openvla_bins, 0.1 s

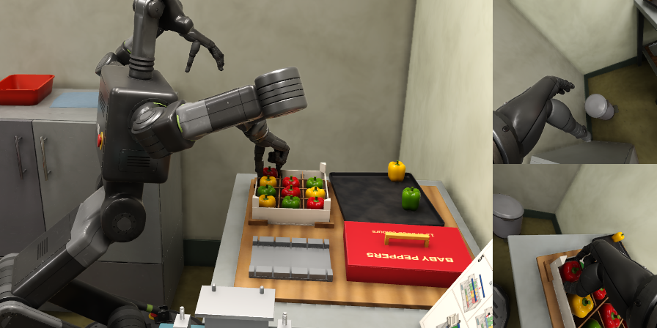R 65 21 1711, -1 93 37, 76 -24 61, 31, tips 15 15 125, 15 78 125, 7 45 63, -11 43 56, -22 42 51. L -144 -330 2080, -1 93 37, -96 10 -28, 96, tips 15 12 123, 21 -106 124, 4 -106 125, -13 -107 122, -28 -104 102. Base. Camera 1517, 1 -93 -37

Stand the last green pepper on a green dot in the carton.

128 122 125 128 128 128 85 128 127 128 128 128 128 128 129 129 128 128 128 128 128 128 128 128 128 128 128 128 255 128 128 128 128 128 128 128 128 128 128 128 128 128 128 128 128 128 128
